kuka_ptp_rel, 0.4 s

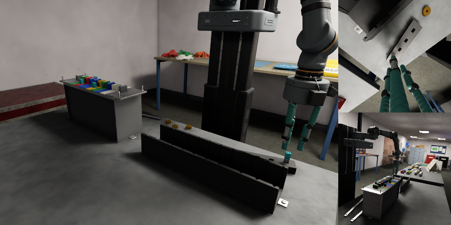R joints -25 -38 81 80 -5 22 54, 385 415 93, 0 0 -100, 5 -100 0, 35. Torso joints 972. Base. Camera 1069 476 408, -74 -57 -36, -62 79 2

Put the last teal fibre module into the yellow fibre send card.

PTP_REL {A1 -1.41, A2 1.83, A3 6.00, A4 -5.32, A5 0.22, A6 -0.84, A7 -0.72}
GRIP(26.4)
